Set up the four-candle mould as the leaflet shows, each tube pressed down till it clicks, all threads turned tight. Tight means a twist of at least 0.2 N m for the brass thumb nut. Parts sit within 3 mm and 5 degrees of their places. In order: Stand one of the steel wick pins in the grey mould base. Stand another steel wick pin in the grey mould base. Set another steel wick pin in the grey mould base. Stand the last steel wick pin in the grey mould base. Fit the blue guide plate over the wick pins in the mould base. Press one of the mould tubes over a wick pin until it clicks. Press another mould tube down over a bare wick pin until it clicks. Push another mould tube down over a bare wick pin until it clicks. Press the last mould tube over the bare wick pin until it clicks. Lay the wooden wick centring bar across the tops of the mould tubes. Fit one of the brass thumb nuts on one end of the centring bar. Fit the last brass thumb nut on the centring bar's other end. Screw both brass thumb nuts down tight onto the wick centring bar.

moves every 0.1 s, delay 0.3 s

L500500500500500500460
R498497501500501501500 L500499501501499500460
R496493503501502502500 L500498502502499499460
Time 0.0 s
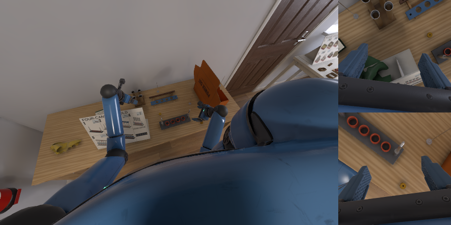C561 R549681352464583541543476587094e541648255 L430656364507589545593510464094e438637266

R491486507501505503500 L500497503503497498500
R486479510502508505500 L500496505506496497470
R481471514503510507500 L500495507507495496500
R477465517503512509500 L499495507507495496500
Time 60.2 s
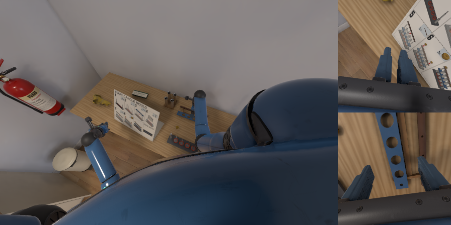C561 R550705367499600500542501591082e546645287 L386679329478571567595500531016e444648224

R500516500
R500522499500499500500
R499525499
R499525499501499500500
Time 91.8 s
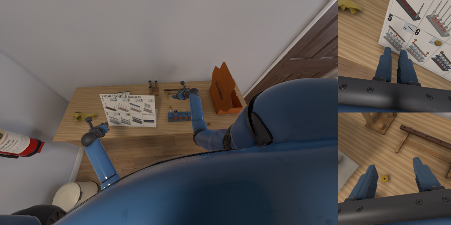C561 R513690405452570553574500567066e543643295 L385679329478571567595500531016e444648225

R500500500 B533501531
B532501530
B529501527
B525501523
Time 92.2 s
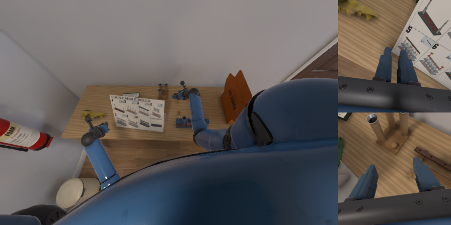C561 R513690404452570552574500567066e544643294 L386679328478571567595500531016e444648224

B520501519
B515500514
B509500508
hold
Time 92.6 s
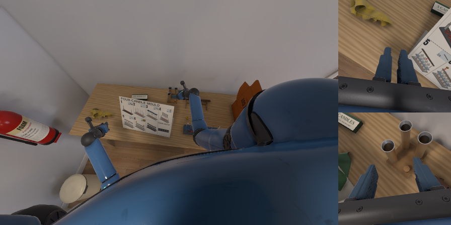C561 R513691404452571552574500567066e544643293 L386680328478571567595500530016e445648223

hold
hold
hold
hold
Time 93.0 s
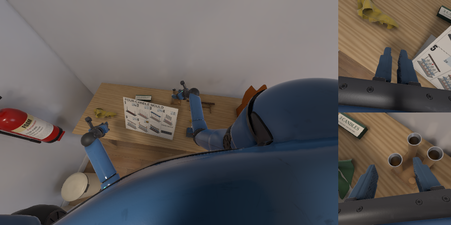C561 R513691404452571552574500567066e544643293 L386680328478571567595500530016e445648224

R499500500
hold
hold
hold
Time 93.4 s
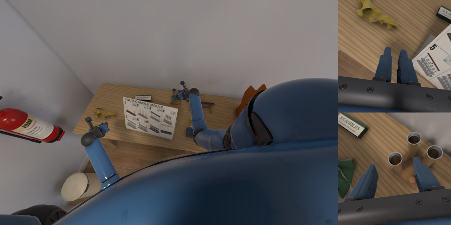C561 R513690405452570552574500567066e544643294 L386679329478571567595500531016e444648225

hold
hold
R499499500
hold
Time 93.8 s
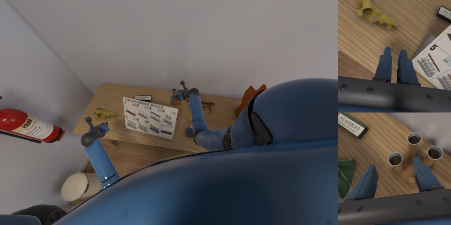C561 R513690404452570552574500567066e544643294 L386679329478571567595500531016e444648224

R499500500
hold
hold
hold
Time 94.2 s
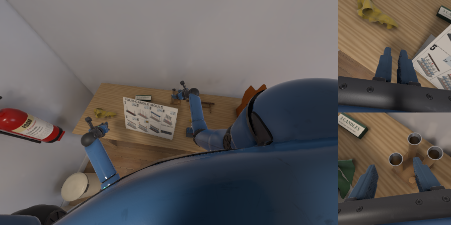C561 R513690404452570552574500567066e544643294 L386679328478571567595500531016e444648224

R499504501500500500480
R497510503
R495518506
R493524508
R493526508
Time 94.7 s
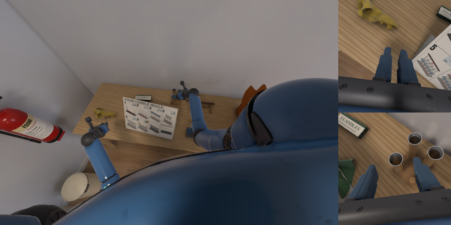C561 R513691404452570552574500567066e544643294 L386679329478571567595500531016e444648224

R494524507
R494520506
R495516505
R497511503
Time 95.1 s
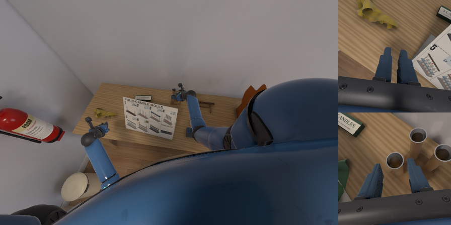C561 R510701408452570552574500567046e543641299 L386679329478571567595500531016e444648224

R498507501
hold
hold
R501500500
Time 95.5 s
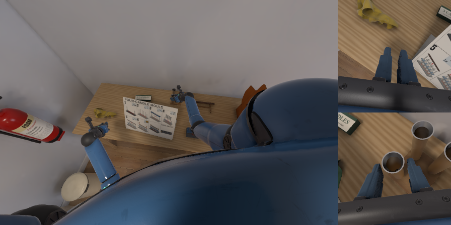C561 R508708410452570552574500567046e542639305 L386679328478571567595500531016e444648224

hold
hold
R500499500500500500460
R500499500500500500460
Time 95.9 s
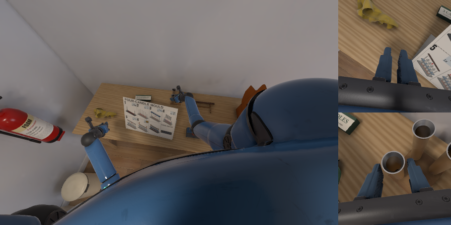C561 R507709410452570552574500567046e541638305 L386679329478571567595500531016e444648224

R500500500500500500460
hold
R500499500500500500460
R500499499500500500472
hold
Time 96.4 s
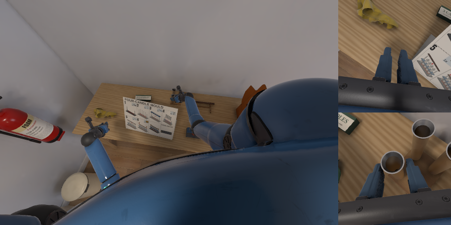C561 R508709410452570552574500567035e541638305 L386679329478571567595500531016e444648224

R500500500
hold
hold
hold
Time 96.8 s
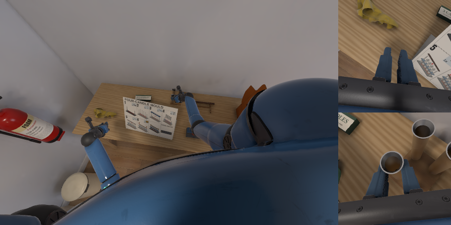C561 R508709410452570552574500567027e541638305 L386679329478571567595500531016e444648224

R500497500
R500494500
R500489499
R500484499
R502480498
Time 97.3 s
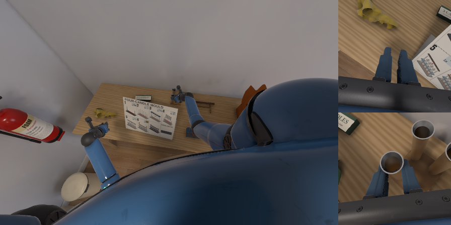C561 R508708410452570552574500567027e541638305 L386679328478571567595500531016e444648224

R504477496
R510475492
R515474487
R522473481500501500500
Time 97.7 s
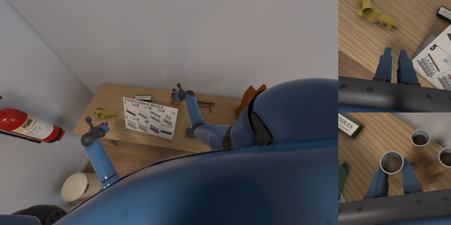C561 R508701409452570552574500567027e542640302 L386679329478571567595500531016e444648224

R527473477500502500500
R529473474500502500500
R530473474500502500500
R531473474500502500500
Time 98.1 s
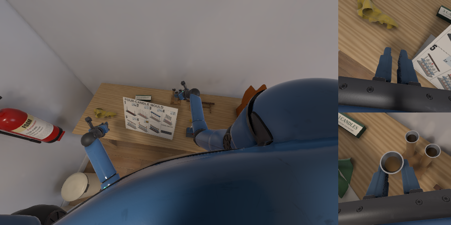C561 R516689403453571553575500566027e544643293 L386679328478571567595500530016e444648224

R530474475500503500500
R526477478500503500500
R521481482500502500500
R515487487
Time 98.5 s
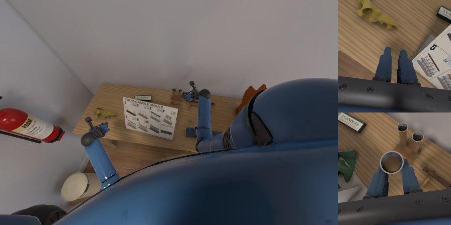C561 R530677391455570555577500564027e546646282 L386679329478571567595500530016e444648224

R509492492500501500500
R505496497
hold
hold
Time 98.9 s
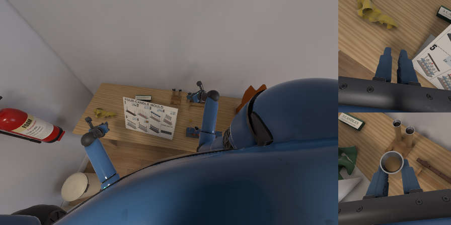C561 R538670384457570556579500561027e547647276 L386679329478571567595500530016e444648224

hold
hold
B493503492
B481509479
B468515466
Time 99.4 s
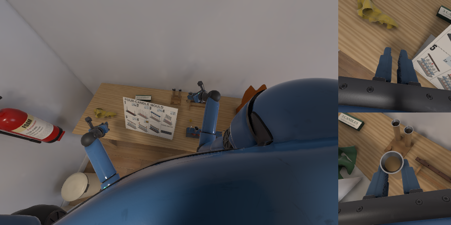C561 R539669384457571556579500561027e547648275 L386679328478571567595500531016e444648224

B459519456
B454522450
B454522449
B458520453
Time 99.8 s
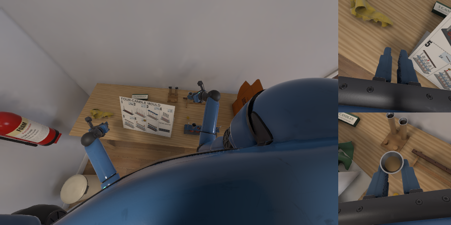C561 R539670382457571556579500561027e548647272 L386680327478571567595500530016e445648221

B466517462
B477511474
R498503505 B490505488
hold
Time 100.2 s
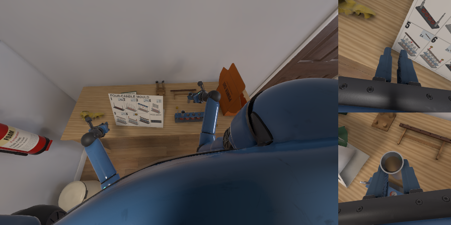C560 R538669385457570557579500561027e546648277 L385679330478570568595500531016e443648227

hold
hold
hold
hold
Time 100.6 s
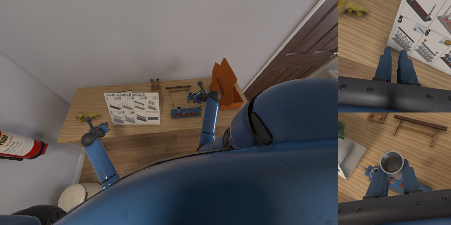C560 R539669384457570557579499561027e547648276 L386679329478571567595500531016e445648225

hold
hold
hold
hold
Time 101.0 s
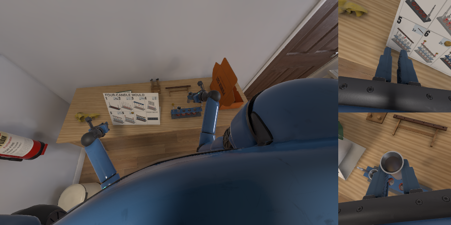C561 R539669384457571556579500561027e547647275 L386679328478571567595500531016e444648224

hold
R501500499
hold
R501500499
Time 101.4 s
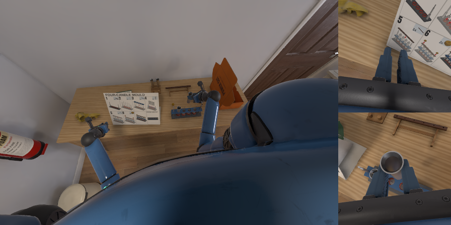C561 R539669383457571556579500561027e547647275 L386679328478571567595500531016e444648224

R502500500
R502500501
hold
hold
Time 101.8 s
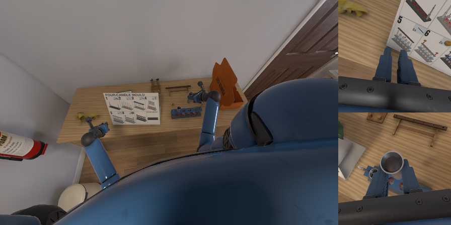C561 R539670384457570556579500561027e547648275 L386679329478571567595500531016e444648225

hold
hold
hold
hold
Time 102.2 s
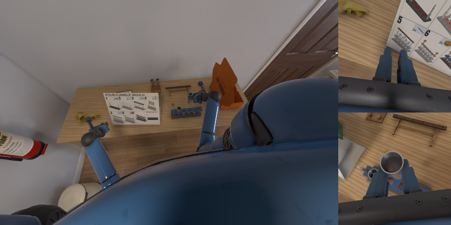C561 R539670384457571556579500561027e547647275 L386679328478571567595500531016e444648224

R501500499
hold
hold
hold
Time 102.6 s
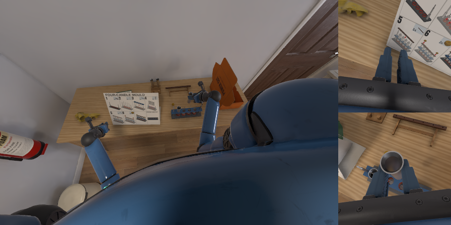C561 R539670384457570556579500561027e547647275 L386679329478571567595500531016e444648224

R496499496
R491500493
R485502489
R482505486
R486511488
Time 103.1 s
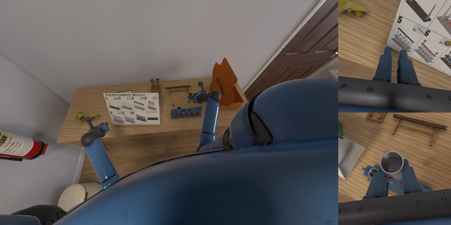C561 R539670383457571556579500561027e547648274 L386679329478571567595500531016e444648224

R492520492
R497528497
R499532500
R500532500
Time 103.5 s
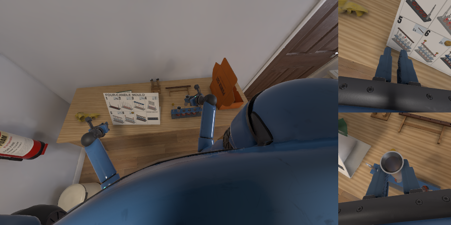C561 R533672378457571557579500561027e545648268 L386679329478571567595500531016e444648224

R500528499
R500519499
R500510499
R500504499
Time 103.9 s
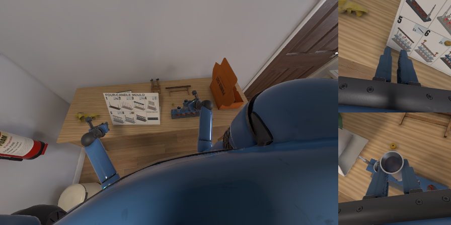C561 R532686377457570556579500561027e545648265 L386679328478571567595500531016e444648224

hold
hold
R500501501
R500503501
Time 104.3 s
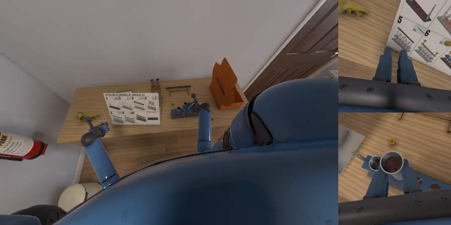C561 R532692377457571557579500561027e545648265 L386679329478571567595500531016e444648224

R500503500
R501503500
R501504500
R500505500
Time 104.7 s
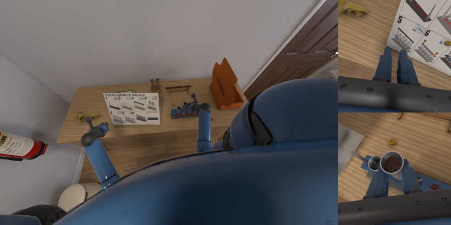C561 R532693377457571556579500561027e545648265 L386679329478571567595500531016e444648224

hold
hold
hold
R500504500
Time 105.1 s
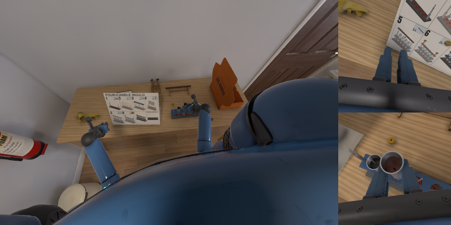C561 R532695377457571556580500561027e545648265 L386679329478571567595500531016e444648224

R500509500
R500514500
R500517500
R500518500
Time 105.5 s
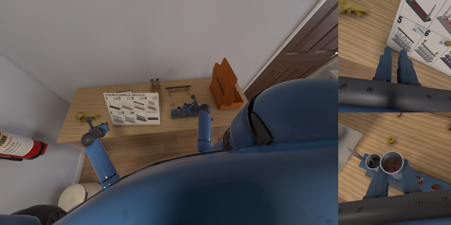C561 R532696377457571556579500561027e545648266 L386679329478571567595500531016e444648224

R500516500
R500513500
R500510500
R500511500
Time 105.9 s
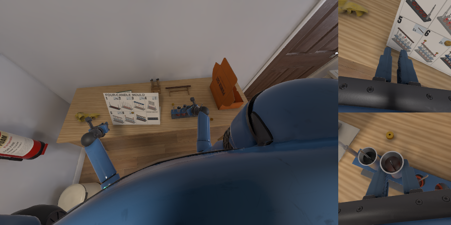C561 R532703377457571556580500561027e545648266 L386679329478571567595500531016e444648224

R500511499
R500514499
R500514500
R500515500
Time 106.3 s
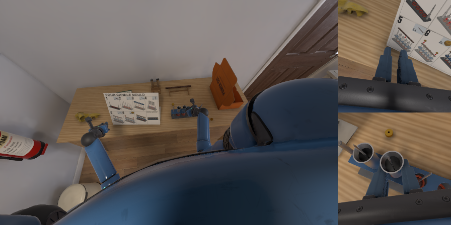C561 R532707378457570557580500561027e545648268 L386679329478571567595500531016e444648225

hold
hold
hold
R499504500
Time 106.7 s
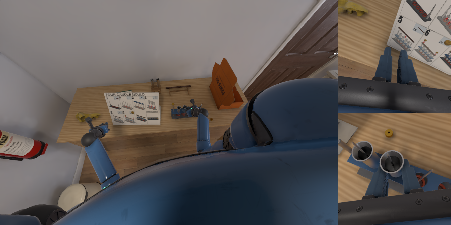C560 R532708378456569558580500560028e545648269 L386679329478571567595500530016e445648226

R499498500
R499497500
hold
hold
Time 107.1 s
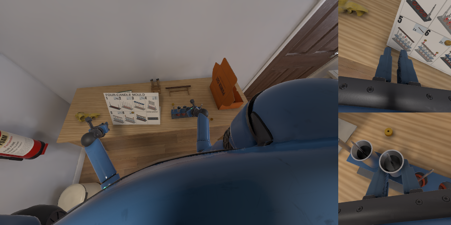C561 R532708378457570558580499560027e545648268 L386679329478571567595500531016e444648225

R499498501
R499500501500500500510
R500500501500500500507
hold
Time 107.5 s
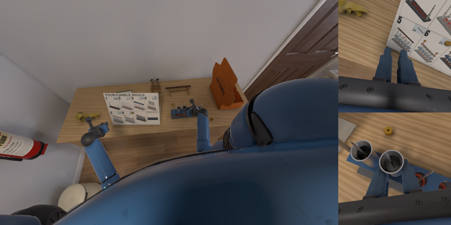C561 R532708377457571557580500560027e545648267 L386679329478571567595500531016e444648224

R499500500
hold
hold
hold
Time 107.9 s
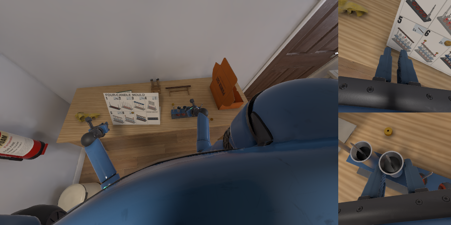C561 R532708377457571557580500560037e545648267 L386679329478571567595500531016e444648224

hold
hold
hold
R501498498
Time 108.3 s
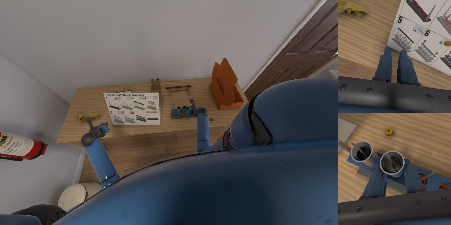C561 R532708377457571557580500560034e545648267 L386679329478571567595500531016e444648224

R503495496
R506491493
R508487491
R509482488
R509477488500500500532
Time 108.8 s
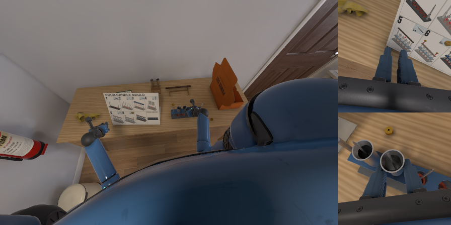C561 R532707376457571556580500561034e545648266 L386679328478571567595500531016e444648224

R508471491
R506468496499501500500
R504471507499503500500
R502476518500505500500
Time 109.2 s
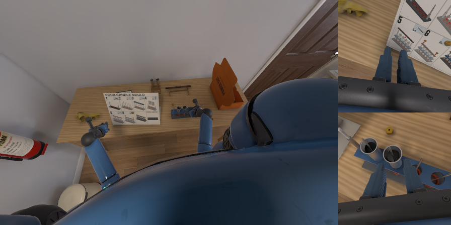C561 R536699372457571557580500560034e544648261 L386679329478571567595500531016e444648224

R503486530500507500500
R504496539500509500500
R504503545501512500500
R504506548501513500500
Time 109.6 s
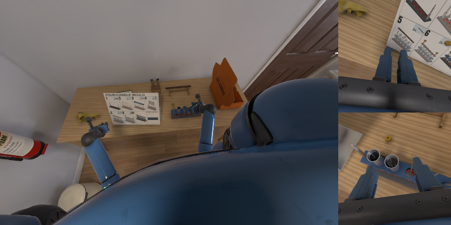C561 R538687374460571558582500557066e544648262 L386679329478571567595500531016e444648225

R505507549500513500500
R505507547500514500500
R504506541500512500500
R504505534500510499500
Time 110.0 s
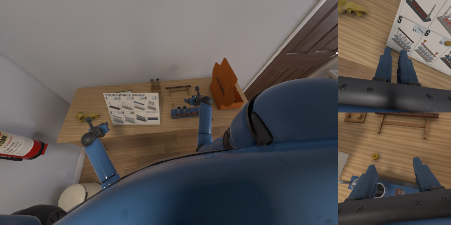C561 R540687393470571564590500543066e546647276 L386679328478571567595500531016e444648224

R503503523501508499500
R502502514501505500500
R501501506
hold
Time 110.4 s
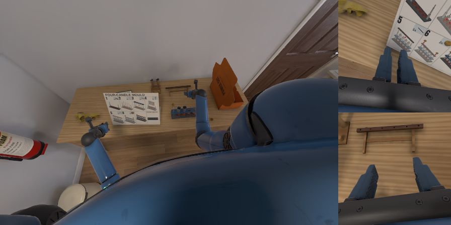C561 R541690412482571568597500526066e547644292 L386679328478571567595500531016e444648224

hold
hold
B503500503
B509500509
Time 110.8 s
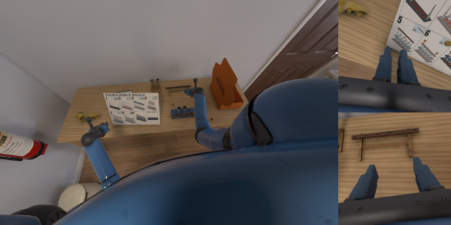C561 R542690416485570569598500522066e546643296 L386679329478571567595500531016e444648224

B515500515
B521500519
B526500524
B530500528
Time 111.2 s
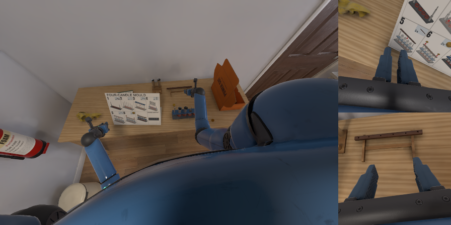C560 R542690416485570570598500522066e546643296 L385679329478570567595500531016e444648225

B532500530
B534500532
B534501532
B533501531
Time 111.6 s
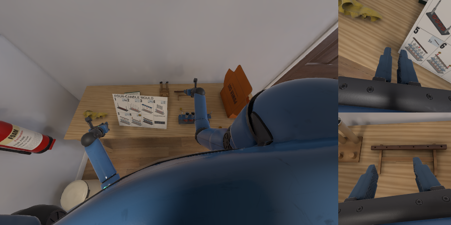C561 R542691415485570569598500522066e548643293 L386679328478571567595500531016e445648223

B530500529
B527500526
B523500522
B518500517
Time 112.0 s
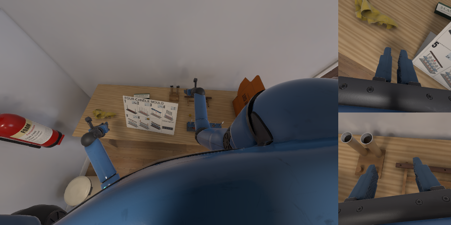C561 R542691415485571569598500522066e548643293 L386679328478571567595500530016e445648223

B511500511
B505500505
hold
hold
